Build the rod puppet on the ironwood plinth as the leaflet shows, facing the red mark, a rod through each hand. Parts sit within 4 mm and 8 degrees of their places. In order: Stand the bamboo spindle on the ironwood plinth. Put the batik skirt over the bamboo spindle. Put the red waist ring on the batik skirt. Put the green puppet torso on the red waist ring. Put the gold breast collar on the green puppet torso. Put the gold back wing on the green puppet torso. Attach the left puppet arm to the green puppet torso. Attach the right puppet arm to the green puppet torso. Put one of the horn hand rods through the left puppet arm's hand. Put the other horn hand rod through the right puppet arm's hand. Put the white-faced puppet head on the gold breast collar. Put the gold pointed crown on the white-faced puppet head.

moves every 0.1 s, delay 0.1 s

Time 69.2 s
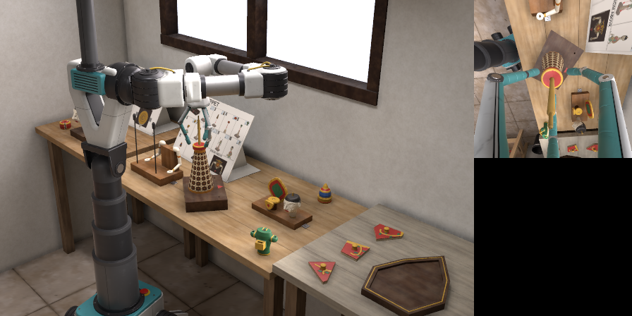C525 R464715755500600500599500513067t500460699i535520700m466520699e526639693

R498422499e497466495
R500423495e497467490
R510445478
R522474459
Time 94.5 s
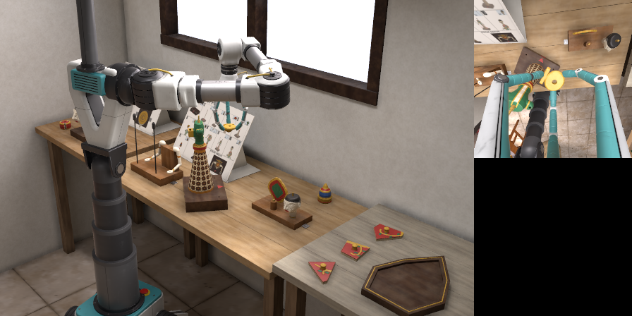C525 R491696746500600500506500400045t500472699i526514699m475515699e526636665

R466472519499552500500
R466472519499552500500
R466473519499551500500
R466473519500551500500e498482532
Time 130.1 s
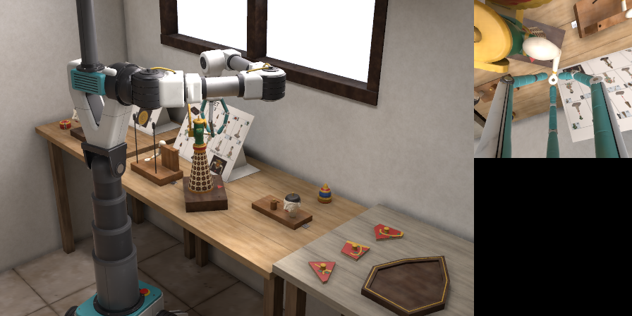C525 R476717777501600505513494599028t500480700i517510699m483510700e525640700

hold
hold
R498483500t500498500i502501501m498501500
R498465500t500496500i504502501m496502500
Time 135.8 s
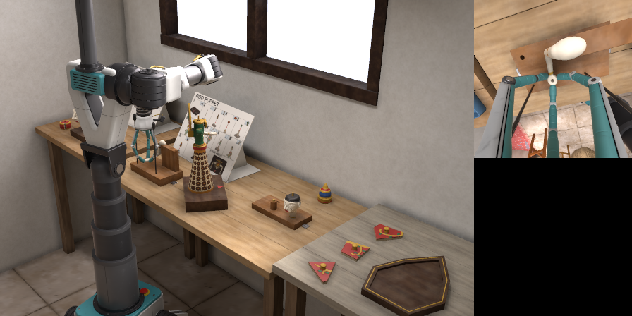C525 R402761810500600499498499400021t500482700i514508699m486508699e471651768

Rt500508499i492495498
Rm509494497
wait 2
R499490499e501492500
R499480499e504486499
R499472500e503481500
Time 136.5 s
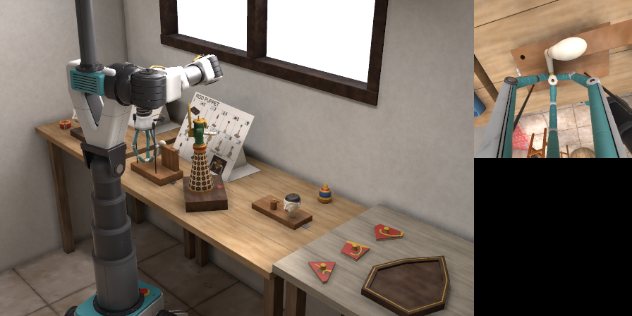C525 R402761810500600499499499400019t500484701i513508700m486508700e471650768

R499471499
R498474500
R498479499
R499487500
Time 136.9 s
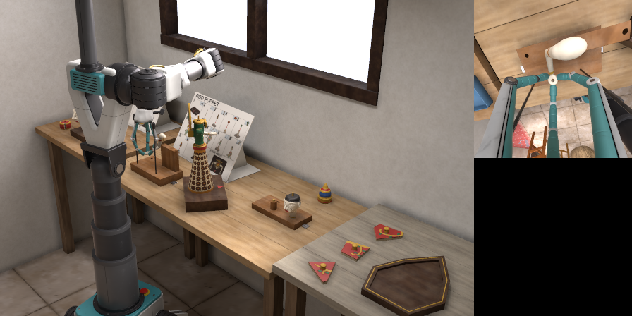C525 R403752810500600500499500400019t500484701i513508700m487508700e472644767

hold
hold
hold
R498483500
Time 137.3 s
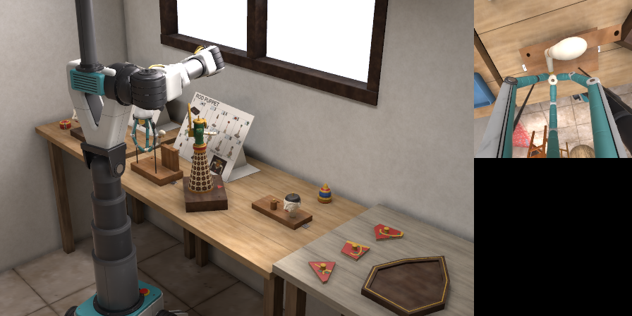C525 R403749810500600499499499400019t500484701i513508700m487508700e473642767

R498465499
R499442500
R499429499
R499419500
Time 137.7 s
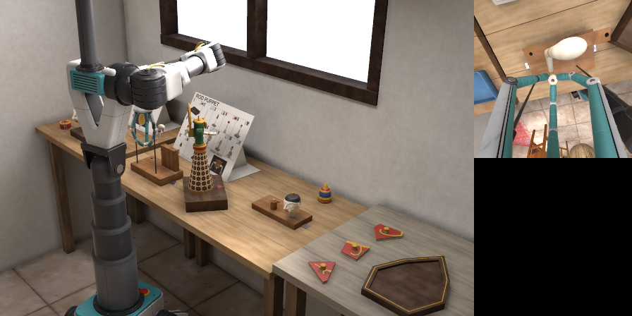C525 R403737810500600500498500400019t500484701i513508700m487508700e475633766

R498417499
R499416499
R501417497499498500500
R509420490499491500500
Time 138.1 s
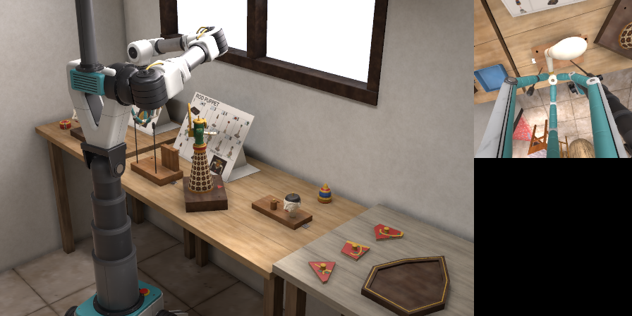C525 R403713810500600500499500400019t500484701i513508700m487508700e476622763

R520426481499481500500
R534439468499469499500e535474466
R545453459499460499500e545482458
R553467453499453499500
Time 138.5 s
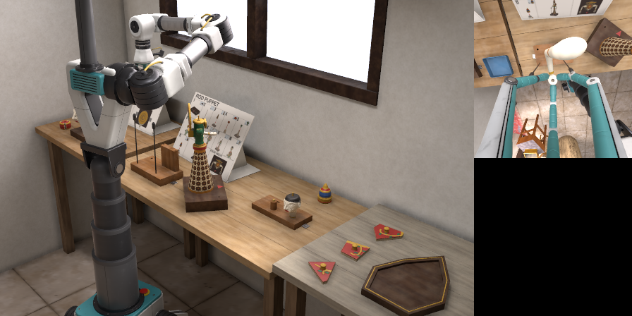C525 R409688805500600500516500401019t500484701i513508700m487508700e483611756

R556475450499451499500
R556479449499449499500
R556480449499449499500
R556480449498449499500
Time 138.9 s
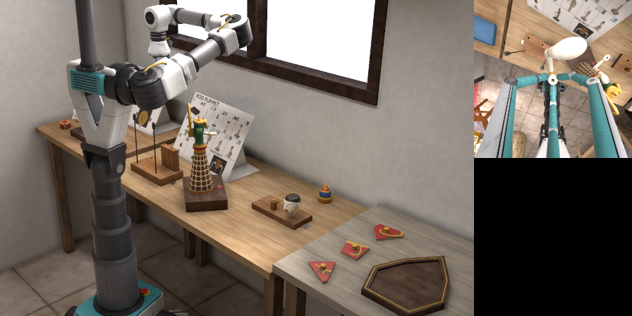C525 R427678789501600500566500424019t500484701i513508700m487508700e500610739

R556480450498449499500
R556480450498449499500e536514434
R556480450498449499500
R556480449498449499500e527512426
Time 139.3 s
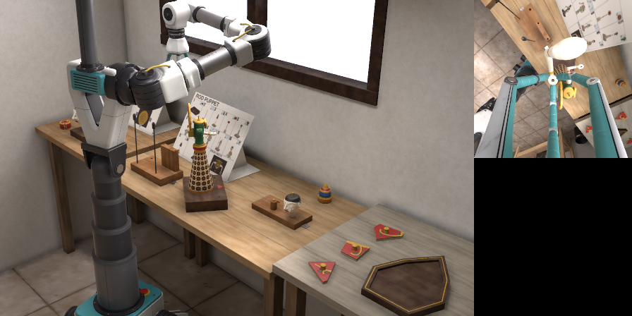C525 R447672773501600500596499474019t500484701i513508700m487508700e515614719

R556480449498448499500e521509422
R556480449498448499500e516511421
R555483450498449499500e511513421
R553497451498451499500e506518421
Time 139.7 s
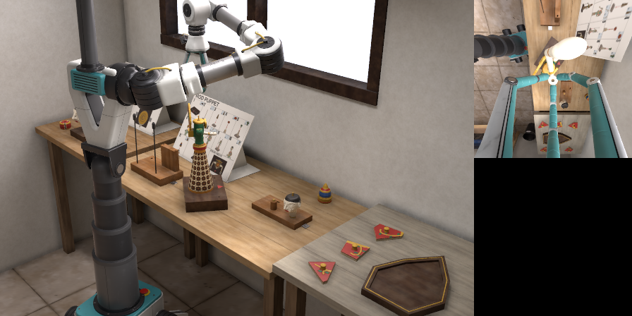C525 R467665756502600500595498532019t500484701i513508700m487508700e523618694

R549515456498454499500e502524425
R535541467498466499500
R520562480498479499500
R508575492499490499500
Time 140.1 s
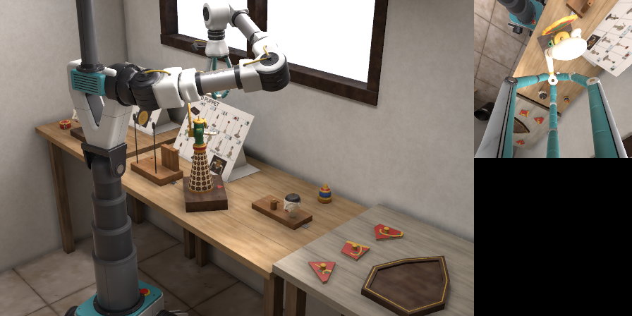C525 R485669741502600500566499575019t500484701i513508700m487508700e525625670

R501578498
R498572499
R498562499
R498548499
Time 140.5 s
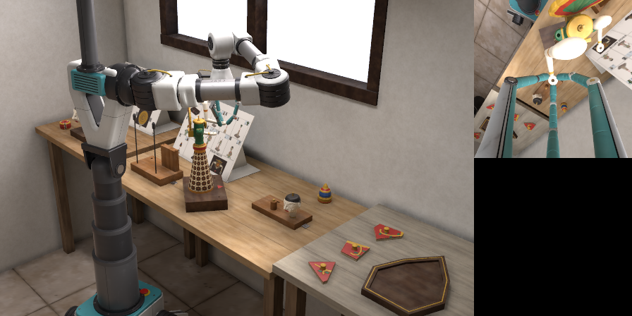C525 R487694739503600499559499581019t500484701i513508700m487508699e525635663

R498534500
R498519500
R498508500
hold
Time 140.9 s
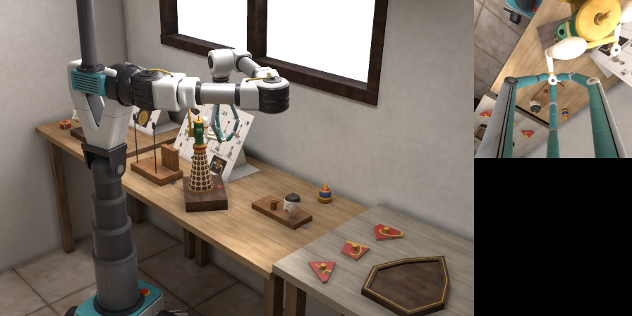C525 R487708739503600499559499581019t500484701i513508700m487508699e525639662

hold
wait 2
R497500499
R495500498
R493501497
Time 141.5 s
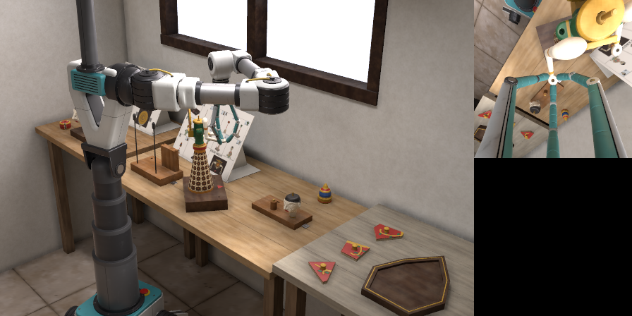C525 R487709739503600499559499581019t500484701i513508700m487508700e525639661

R492501496
R492501496
R492501496
R492501497
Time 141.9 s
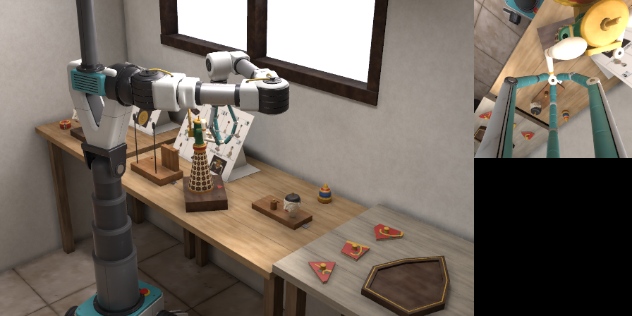C525 R485709738503600499559499581019t500484701i513508700m487508699e525639661

R493502497
R493502497
R494503498
R495504498
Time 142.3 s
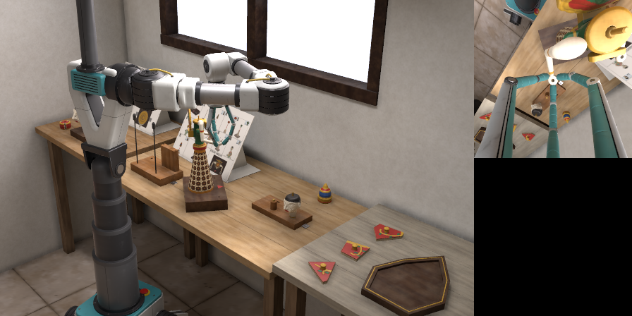C525 R483710737503600499559499580019t500484701i513508700m487508699e525640661

R497505499
R498505500
R498504500
R498504500
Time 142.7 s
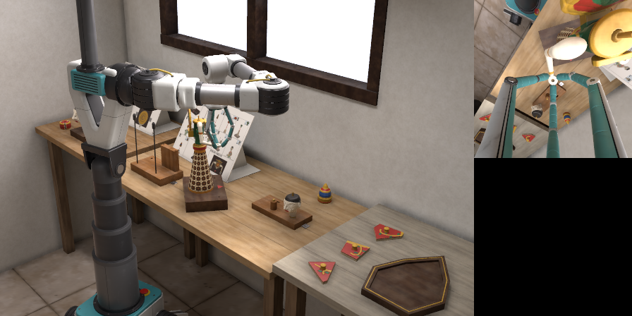C525 R482712736503600499559499581019t500484701i513508700m487508699e525640661

R498503500
hold
hold
hold
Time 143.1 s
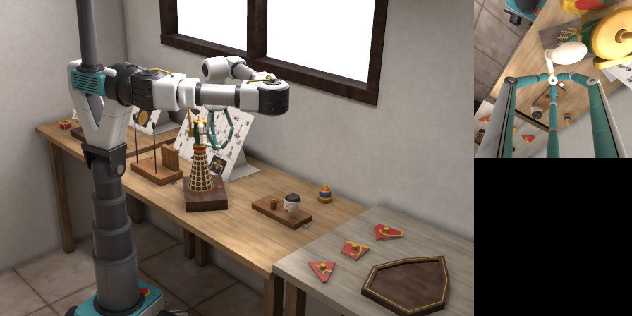C525 R482714737503600499559499581018t500484701i513508700m487508699e525641661

R500489499
R501481498
R506481496
R509488494
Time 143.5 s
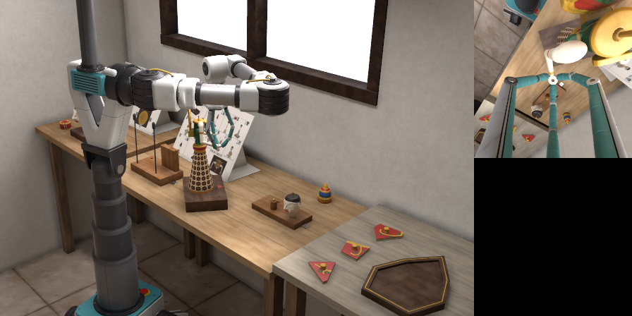C525 R483711736503600500559499581018t500484701i513508700m487508699e525640661

R509495494
hold
hold
R498499500
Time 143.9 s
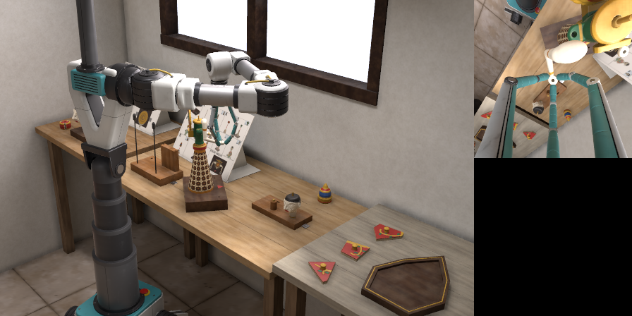C525 R486708735503600500559499580018t500484701i513508700m487508699e524640657

hold
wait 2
R493501503500500498500
R488502505499499497500
R486504506499499497500
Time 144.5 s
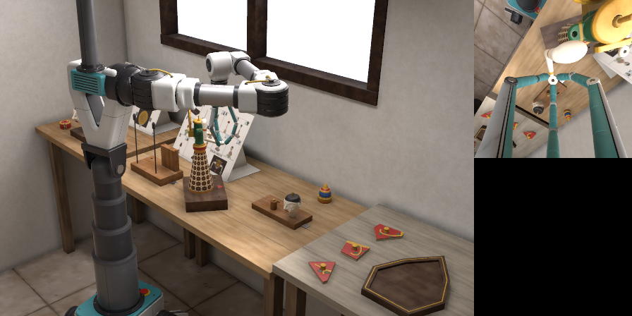C525 R485709735503600499559499580018t500484701i513508700m487508699e525640658

R489505505499499497500
R493504503
hold
hold
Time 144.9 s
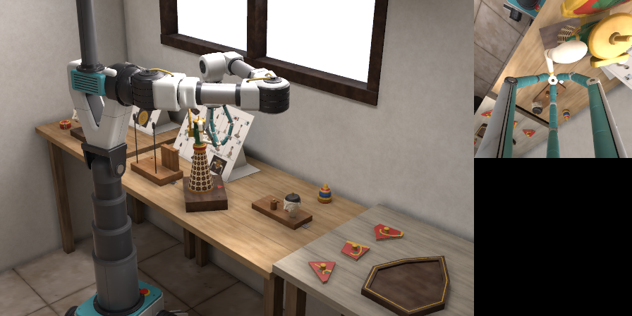C525 R482711737507600498558497581018t500484701i513508700m487508699e526640665

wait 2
R499501500
R499503500
R499504500e499499494
R498504500e500498492
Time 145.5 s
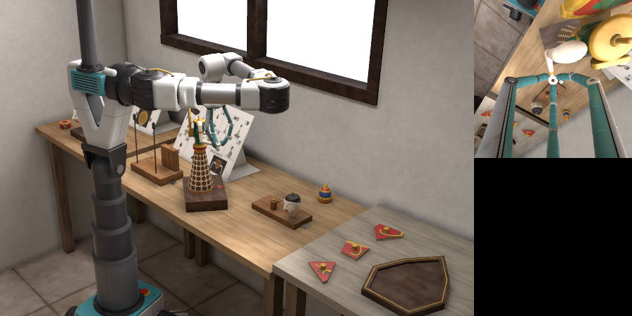C525 R482711737507600498558497581018t500484701i513508700m487508699e526640665

R498503500
R498503499
R499502499
R499502500
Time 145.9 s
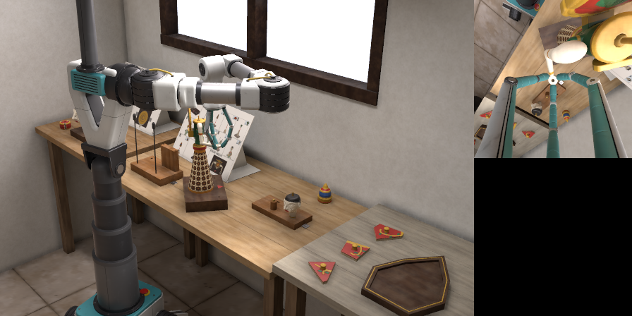C525 R482713737507600498558497581018t500484701i513508700m487508699e526639664

R498501500
hold
hold
hold
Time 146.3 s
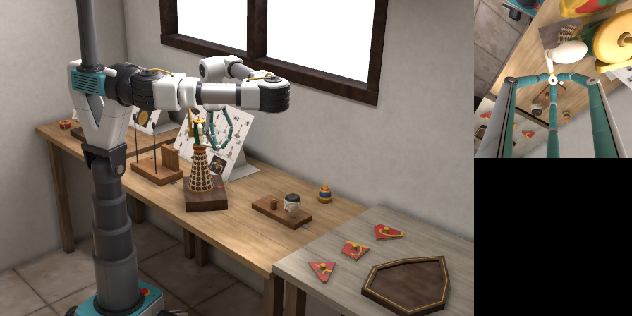C525 R482714737507600498558497581018t500484701i513508700m487508699e526640664

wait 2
R499500500
R499503500
R499505500
R498506500
R498505500
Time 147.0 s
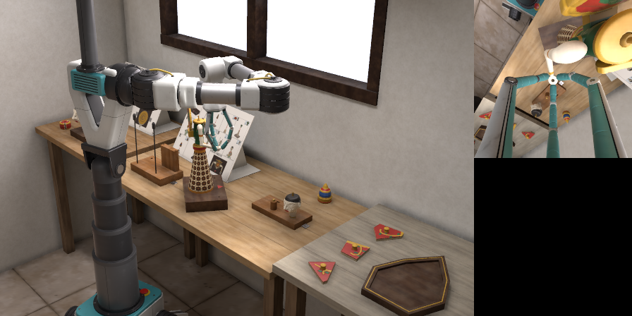C525 R482715737507600498558497581018t500484701i513508700m487508699e526640664

hold
hold
hold
hold
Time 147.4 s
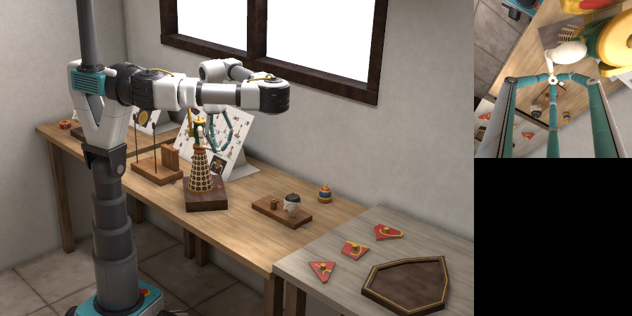C525 R482716737507600498558497581018t500484701i513508700m487508699e526641665

Rt500504499i496497499m504497499
Rt500499500i500500501m500500501
Ri501500500m499500500
Rt500498500i501501500m499501500
Rt500498500i502501499m498501499
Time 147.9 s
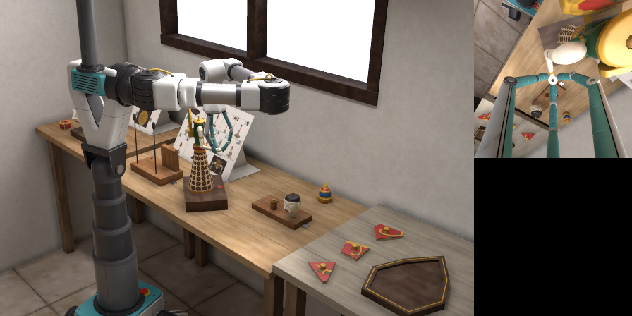C525 R482716737507600498558497581021t500482701i514508700m486509700e526641665

Rt500497500i502502500m498501500
Rt500496499i504502500m496502500
Rt500498499i502501500m498501500
Rt500500499
